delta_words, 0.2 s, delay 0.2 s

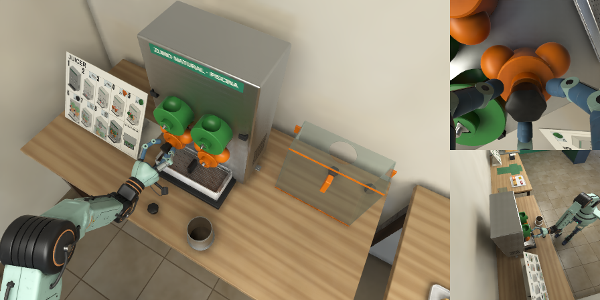R -190 893 567, 51 1 86, -77 46 45, 52, tips 0 -34 146, 30 17 146, -29 17 146. Base. Camera 1095, 2 84 54, 100 -2 0

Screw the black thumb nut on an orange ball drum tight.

R right 0 tipnear 1 tipright 2 close 7t500505500i495497500m505497500 B500500500
